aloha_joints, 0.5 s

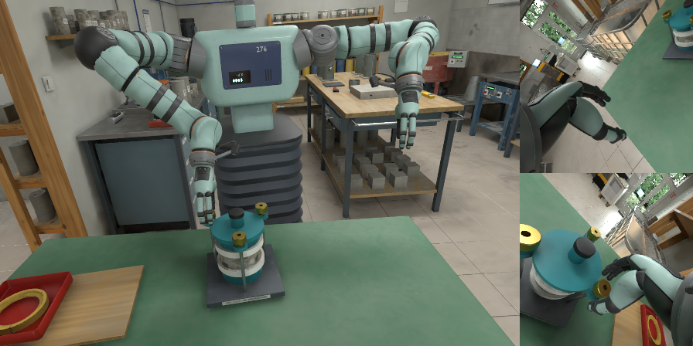R joints 92 49 -120 118 55 -73 147, 432 -170 174, 0 0 -100, 98 -20 0, 51, tips 13 7 105, 20 71 105, 6 71 106. L joints 41 91 -47 123 85 -57 48, 422 312 301, 0 0 -100, -94 33 0, 56, tips 13 -5 105, 21 -73 106, 6 -73 105. Torso joints 425. Base. Camera 1098 -128 574, -90 11 -42, 16 99 -7
[0.723, 1.587, -0.813, 2.150, 1.492, -0.988, 0.837, 0.69, 0.013, -0.005, 0.105, 0.021, -0.073, 0.106, 0.006, -0.073, 0.105, 1.610, 0.852, -2.098, 2.065, 0.969, -1.282, 2.559, 0.63, 0.013, 0.007, 0.105, 0.020, 0.071, 0.105, 0.006, 0.071, 0.106, 0.425, 0.000, 0.000, 0.000]

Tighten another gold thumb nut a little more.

[0.723, 1.588, -0.813, 2.151, 1.491, -0.988, 0.838, 0.70, 0.013, -0.005, 0.105, 0.021, -0.073, 0.106, 0.006, -0.073, 0.105, 1.639, 0.880, -2.094, 2.090, 0.974, -1.260, 2.510, 0.68, 0.013, 0.005, 0.104, 0.020, 0.073, 0.105, 0.006, 0.073, 0.105, 0.425, 0.000, 0.000, 0.000]
